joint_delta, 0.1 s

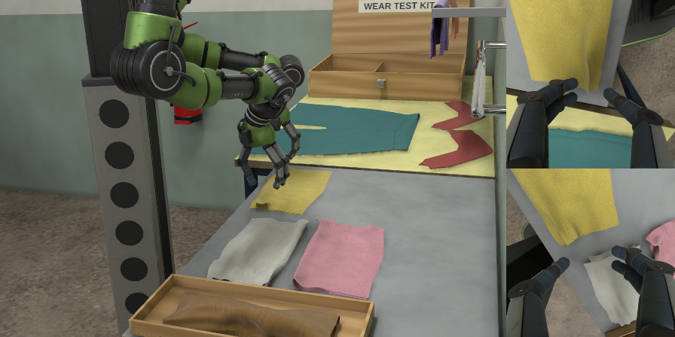R joints -47 -26 106 32 -84 77, 193 -42 888, 13 -5 -99, 80 -59 13, 59, tips 0 -39 145, 12 37 146, -12 37 146. L joints 6 -25 100 -13 -102 -25, 249 251 852, 17 -6 -98, -92 34 -18, 36, tips 0 27 146, 12 -26 146, -12 -26 147. Torso joints 824. Base. Camera 168 -1402 1405, 0 94 -34, 100 -2 -5

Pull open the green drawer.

R653470521514497465501t500500500i500500500m500500500 L508487528501494489501t500501500i500499501m500499500 B500500500
